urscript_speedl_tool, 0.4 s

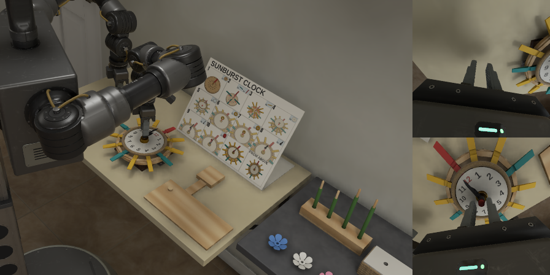R -107 1038 1292, 0 100 0, 29 0 -96, 24. L -223 1040 1500, 0 100 0, 34 0 -94, 22. Base. Camera 1138, 6 63 77, 99 -10 0

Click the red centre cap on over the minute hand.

speedl(in_tool([0.002, 0.024, -0.042, 0.00, 0.00, 0.00]), a=5) # right
rq_move(192) # right
speedl(in_tool([0.000, 0.000, 0.000, 0.00, 0.00, 0.00]), a=5) # left
rq_move(203) # left
set_base([0.000, 0.000, 0.000])
